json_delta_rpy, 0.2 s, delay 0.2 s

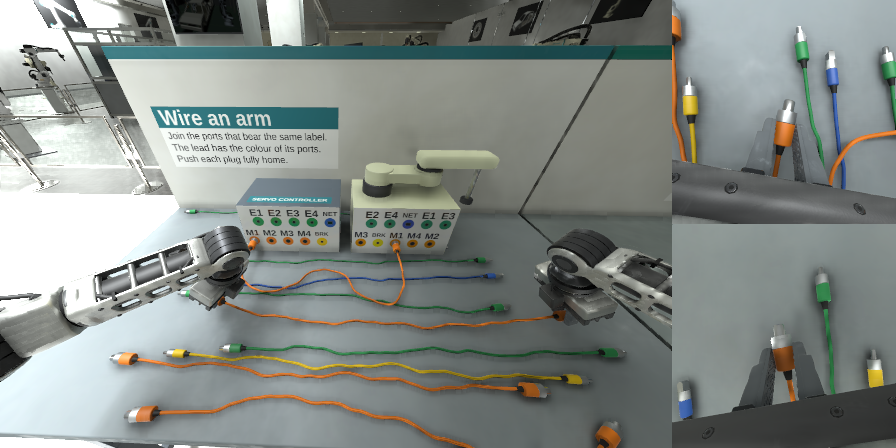R 425 -472 60, 6 -45 -89, -99 -13 0, 20. L 433 294 53, 14 44 -89, 95 -30 0, 19. Base. Head 3 36. Camera 127 4 498, 81 4 -59, 5 -100 0

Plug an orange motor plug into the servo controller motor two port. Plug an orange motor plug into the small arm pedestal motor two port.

{"right": {"position": {"x": 23.3, "y": 11.0, "z": 14.0}, "rotation": {"roll": 0.0, "pitch": -0.4, "yaw": 7.9}, "grip": 0.00}, "left": {"position": {"x": 13.6, "y": -2.4, "z": 13.2}, "rotation": {"roll": 0.5, "pitch": 0.0, "yaw": -6.5}, "grip": 0.00}}
